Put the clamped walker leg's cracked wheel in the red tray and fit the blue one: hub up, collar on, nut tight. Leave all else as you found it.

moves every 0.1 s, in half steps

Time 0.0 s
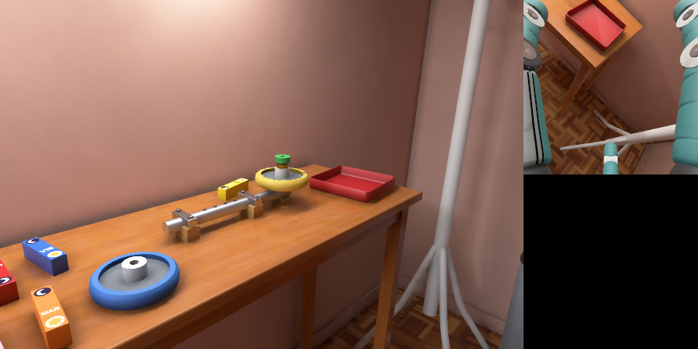C518 R654518448418545536554538575158t500410647i585472647m553573647r447573647l415472647e681394399

R499498498
R492498499500496497500t500504500i496501500m498497500r502497500l504501500
R482500500502488493500t500507500i493502500m496494500r504494500l507502500
R468502503503478487500t500510500i491503500m494492500r506492500l509503500
R460502505502472483500t500510500i491503500m494492500r506492500l509503500
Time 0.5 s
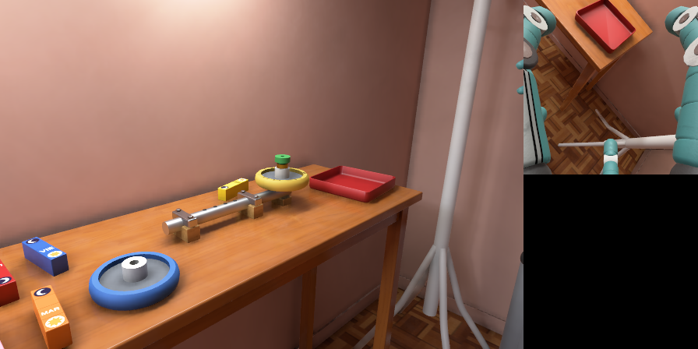C518 R650518448418549529549535580148t500418647i578474647m548567647r452567647l422474647e678393400

R454502504503468482500t500508500i490503500m494492500r506492500l510503500
R453500503503468482500t500506500i490503500m494492500r506492500l510503500
R452502501505466481500t500505500i490504500m494491500r506491500l510504500
R452502501505466481500t500506500i490504500m494491500r506491500l510504500
R453500503506466482500t500507500i490504500m494491500r506491500l510504500
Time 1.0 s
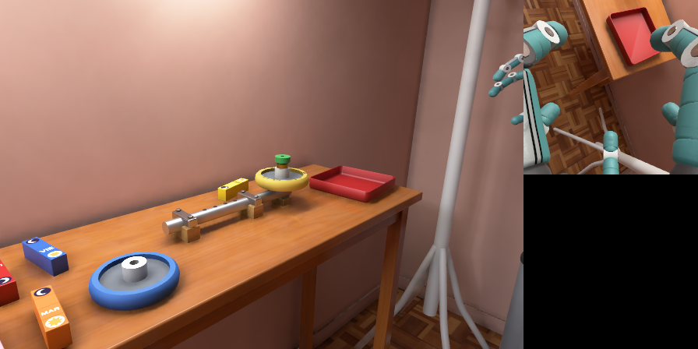C518 R637520448423564504525524594117t500430647i562480647m538552647r462552647l438480647e666389404

R453500503506466482500t500507500i489503500m493491500r507491500l511503500
R451502504507466484500t500508500i489503500m493491500r507491500l511503500
R451502504507468484500t500508500i489503500m493491500r507491500l511503500
R452502501509468482500t500509500i489504500m493491500r507491500l511504500
R452502501510466484500t500508500i489504500m493491500r507491500l511504500
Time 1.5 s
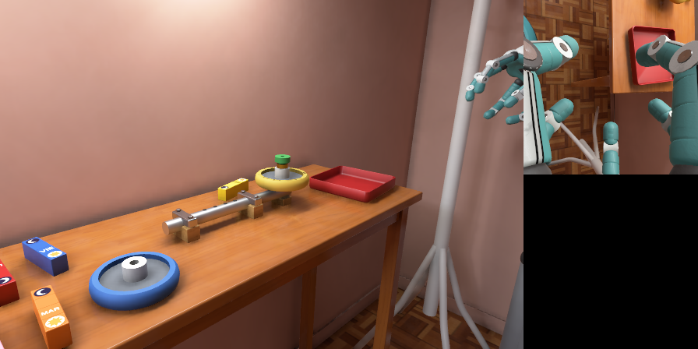C518 R624521449436575487498515599086t500443647i546485647m528539647r472539647l454485647e653386406

R450502499510466484500t500509500i489504500m493490500r507490500l511504500
R449502501510466484500t500510500i494502500m497495500r503495500l506502500
R449502501511468485500t500511500i494502500m497495500r503495500l506502500
R450502502513468487500t500511500m497497500r503497500
R450500502513466487500t500506500
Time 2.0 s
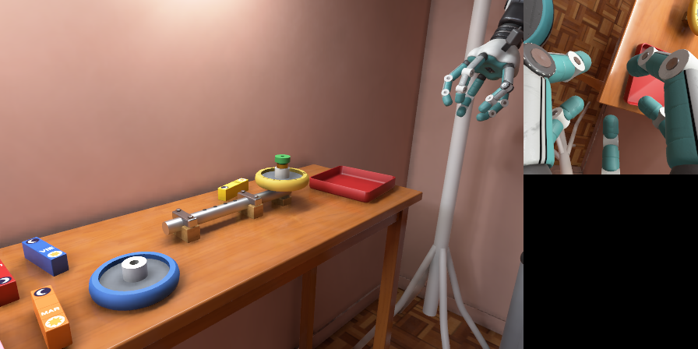C518 R611522449452585478469507595061t500459647i535489647m522530647r478530647l465489647e640385406

R449500501513466487500t500506500
R446502500513466487500t500504498i495501498m497496498r503496498l505501498
R446504500515468487500t500507498i490503497m494492497r506492497l510503497
R445504499517468489500t500501500i501500500m501500500r499500500l499500500
R445502499515466490500t500500501i504499501l496499501
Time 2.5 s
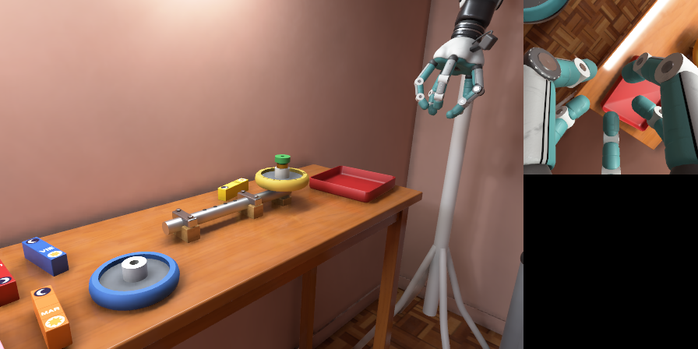C518 R599524449468592477444501583048t500466646i529490645m518525645r482525645l471491645e627383405

R443502500515466490500
R440502500516468492500
R440502500518468490500
R440504500519466492500
R438504500519466495500
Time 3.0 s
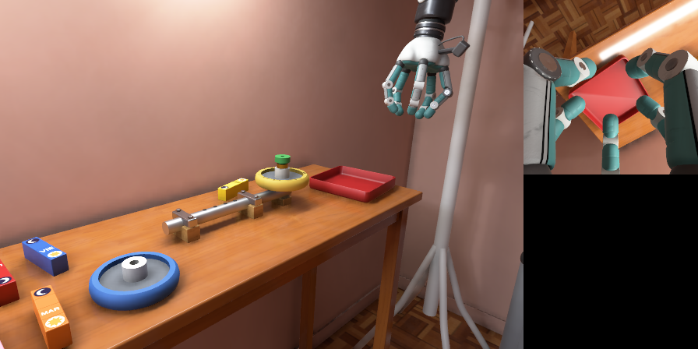C518 R581525450484598486419495558055t500464647i534489646m521529647r479529647l466489646e615383401

R435504499519468495500
R432504499519468495500
R429506499519468498500
R428506500520468499500
R425506500521468501500
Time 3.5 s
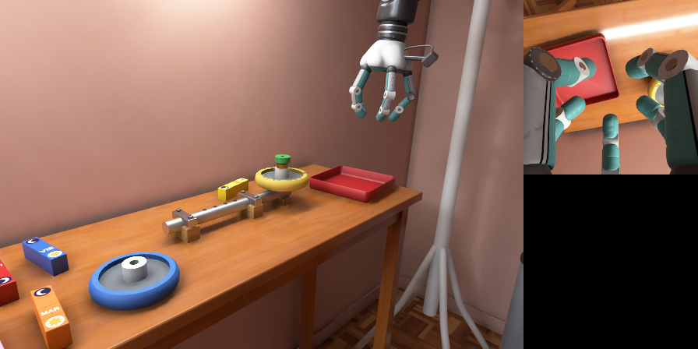C518 R564527450489599498406491533055t500464647i534489646m521529647r479529647l466489646e604385398

R420504501523468502500
R416506502523468502500
R410508501522470505500
R403508502524470507500
R399508503523472509500
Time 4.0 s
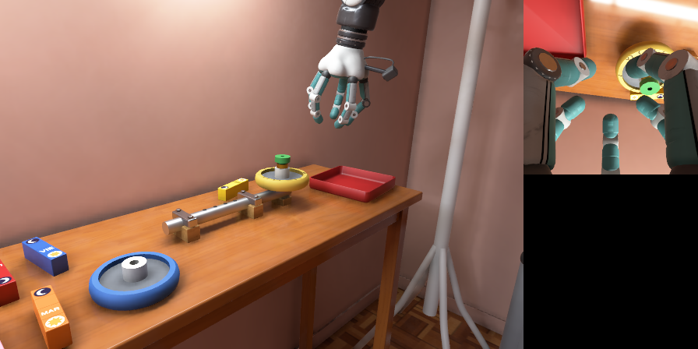C518 R537529451484597516401484499055t500464647i534489646m521529647r479529647l466489646e593389394

R396508503521474513500
R412518503509482505500
R436530504490490488500
R453538505478494477500
R458540506476496473500
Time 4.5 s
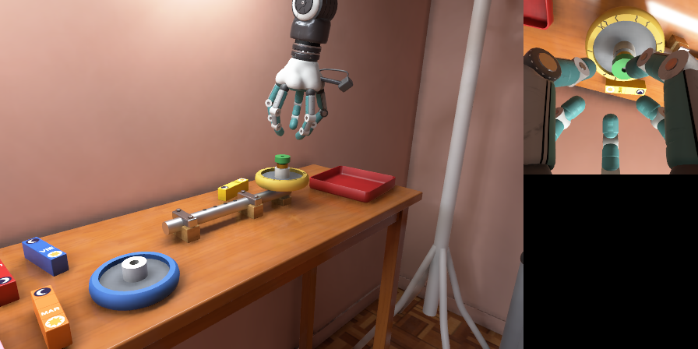C518 R517537452489599510401491487055t500464647i534489646m521529647r479529647l466489646e580402396

R466534502479498478500
R476524502484498484500
R487512500490498490500
hold
hold
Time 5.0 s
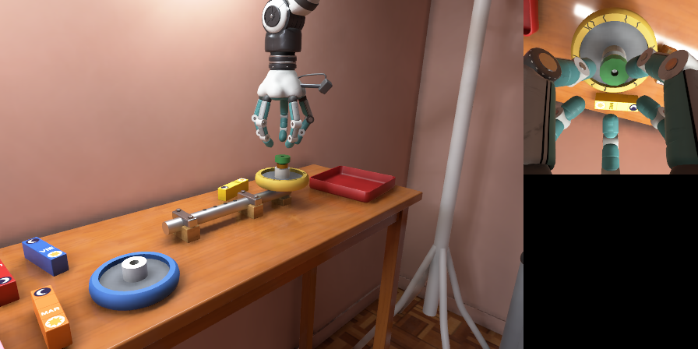C518 R512542452501600500401501486055t500464647i534489646m521529647r479529647l466489646e573416400

hold
hold
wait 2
R504496499
R506496501
hold
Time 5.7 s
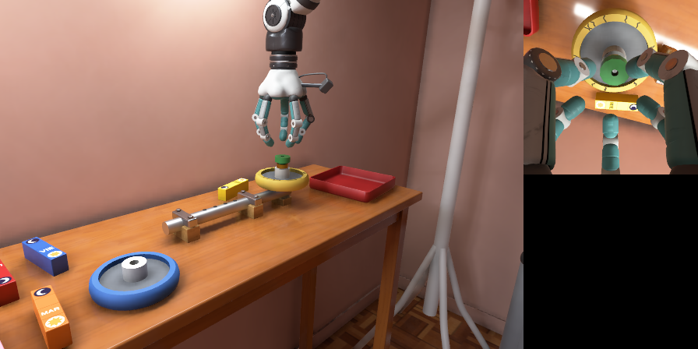C518 R512542452500600500401500486055t500464647i534489646m521529647r479529647l466489646e573415400

hold
R502500499500502500500
R502500499500508500500t500501500i499500500m499499500r501499500l501500500
R503500497500518500500t500505499i493502498m496494498r504494498l507502498
R505502496500528500500t500501500i499500500m499499500r501499500l501500500
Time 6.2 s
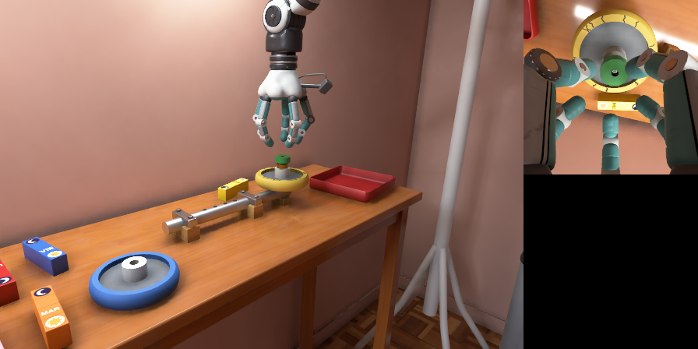C518 R513542452500600500400500492052t500466646i533489646m520527646r480527646l467489646e573416400

R505504496500534500500t500503499i497501499m498497499r502497499l503501499
R505504496500538500500t500499501i502500501m501502501r499502501l498500501
R505504496500538500500
R505504496501536502500
R505504496501534502500
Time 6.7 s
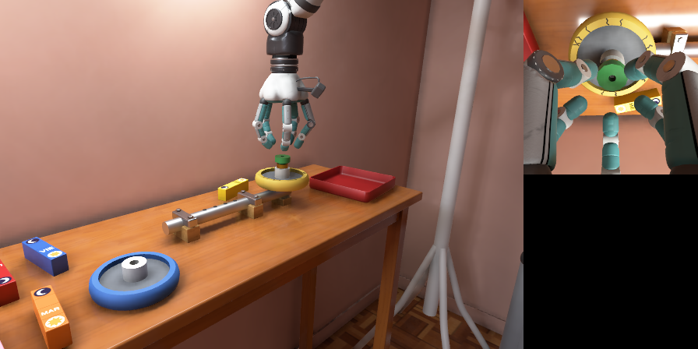C518 R513544451500600500403500526051t500466647i532490646m520527647r480527647l468490646e573416400

R503502497500528500500
R502500499498522501500
R503500497498516501500
R504502499500514500500
R504502499500516500500
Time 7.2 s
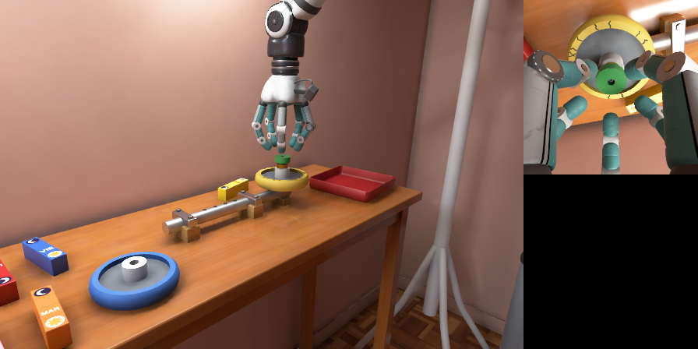C518 R513545451500600500411500545051t500466647i532490646m520527647r480527647l468490646e573416400

R502504499500520500500
R502506499500524500500
R504508499500528500500
R504512499500532500500
R504516499500536500500
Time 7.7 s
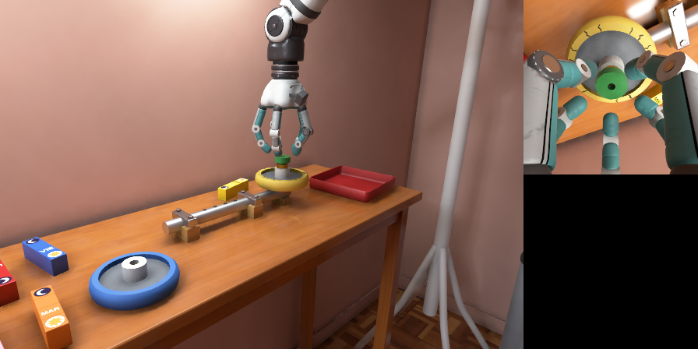C518 R513547450500600500424500565051t500466647i532490646m520527647r480527647l468490646e572418400

R502518499500536500500
R503516500501534502500
R503512500501528502500
R503508500500522500500
R502504499
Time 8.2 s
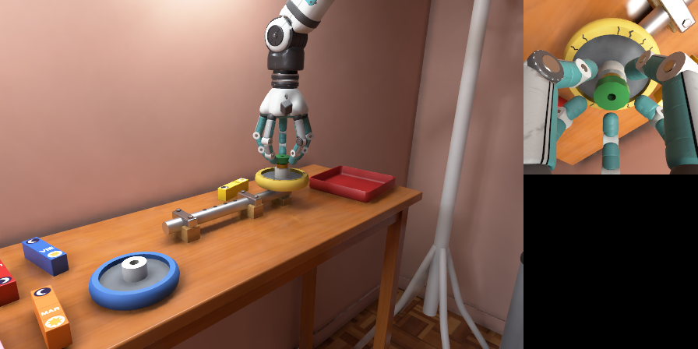C518 R513551450500600500444500583051t500466647i532490646m520527647r480527647l468490646e572420401

hold
hold
hold
R501500502t500505499i497501500m498497500r502497500l503501500
R501502502t500506499i495501500m497496500r503496500l505501500
Rt500506500m497496500r503496500
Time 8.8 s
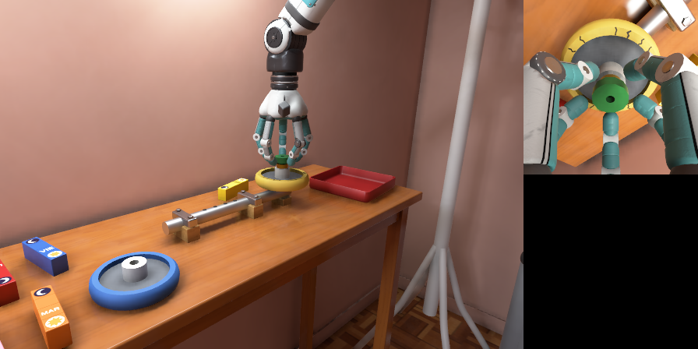C518 R513552450500600500446500584046t500470646i530491647m518525647r482525647l470491647e571421401

Rt500505500i495501500m497496500r503496500l505501500
R503498500t500504500i495501500m497496500r503496500l505501500
Rt500505500i495502500m497496500r503496500l505501500
Rt500505500i495502500m497496500r503496500l505502500
Rt500499500i495502500m497496500r503496500l505502500
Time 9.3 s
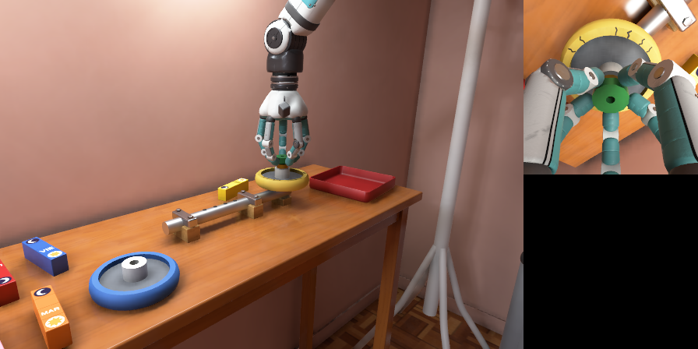C518 R513552450500600500446500584033t500476647i524492647m515520647r485520647l476492647e571421401

Ri499500500m497496500r500499500l505502500
R503498500500494500500t500506498i494502497m496495497r504494497l505502497
R503500500500456500500t500515493i483506490m490486490r511485490l516506490
R503498500500416500500t500522489i473509483m484478483r517477483l526509483
R503498500500396500500t500522488i471509482m483476481r518476481l528510482
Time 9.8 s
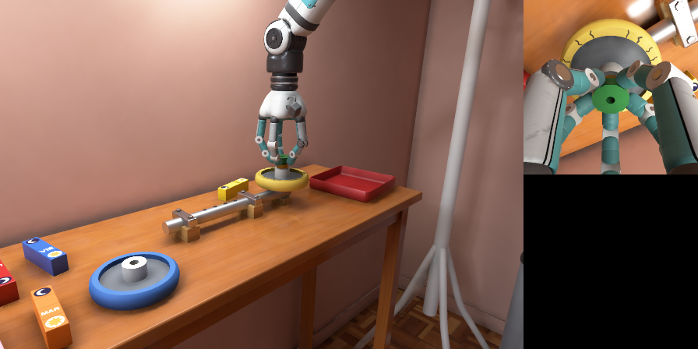C518 R513552450501600500423500563028t500477646i521493646m512518646r486518646l479493646e571421401

R503496500498392501500i472509482l527509482
R503496500498390501500
R501496502500390500500
R501496502500390500500
R503496500500392500500
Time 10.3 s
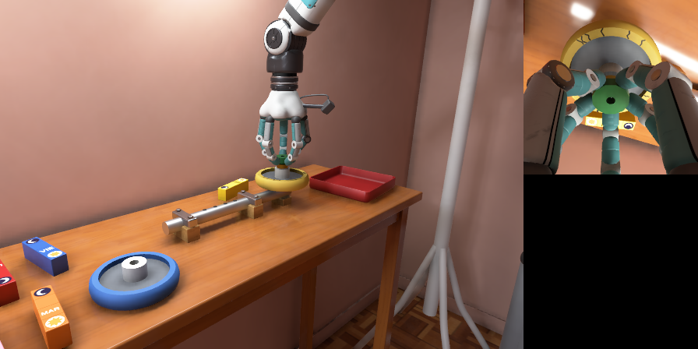C518 R513552450501600500405500468028t500478646i521493646m512518646r486518646l479494646e571422401

R503496500500392500500
R503496500500390500500
R503496500500390500500
R503496500498392501500
R503496500498392501500
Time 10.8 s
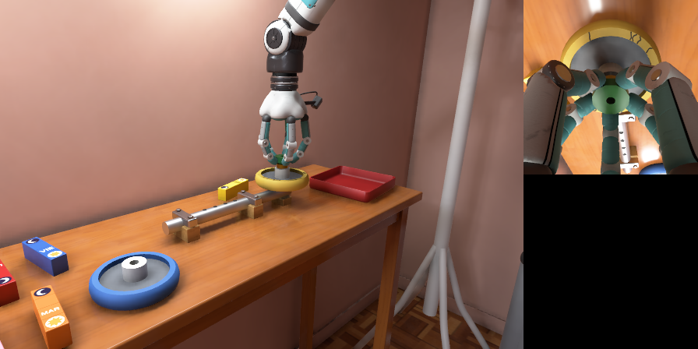C518 R513552450500600500476500403028t500478646i521493646m512518646r486518646l479494646e571421401

R503496500500390500500t500521488i474510483r518476481
R503496500500390500500
R503496500500398500500
R503496500500436500500
R503496500500476500500
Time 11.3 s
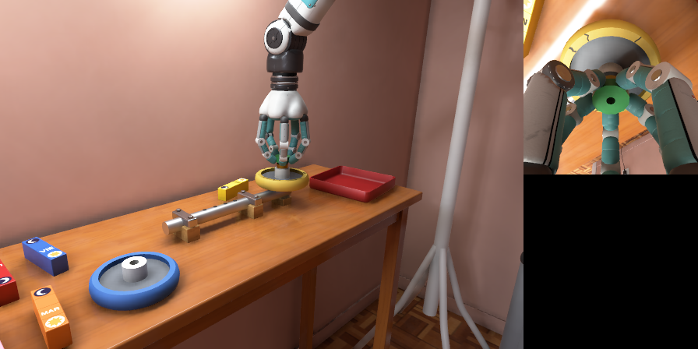C518 R513552450501600500559500419028t500478646i521493646m512518646r486518646l479494646e571421401

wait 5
R503494500
Rm484475481l526509483
hold
hold
Rt500511495i486505493m492487492r510487492l514505493
Rt500501500i499500500m499500500r500499500l501500500
Rt500499500i501500500m500501500r500501500l499500500
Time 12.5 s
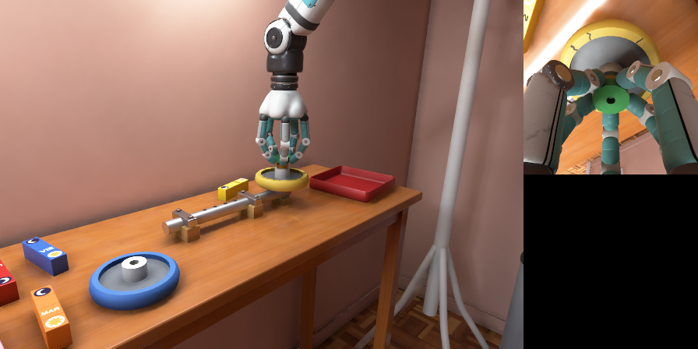C518 R513552450500600500560500420030t500477647i522493647m513519647r486519647l479494646e571421401

hold
Rt500500499i500500499m500500499r500500499l500500499
Rt500499499i501500499m501500499r500500499l500500499
Rt500495499i504499499m503503499r498503499l496498499
Rt500495500i505498500m504504500r497504500l495498500
Rr498503500
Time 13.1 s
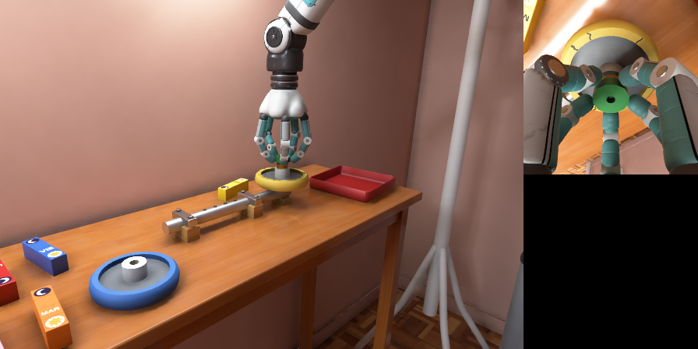C518 R513552450501600500560500420039t500472646i526492646m515522646r483523646l474492646e571421401

Ri502499501
R503498500500524500500m501500500
R503498500500566500500
R502498499501596502500
R503498497501606502500
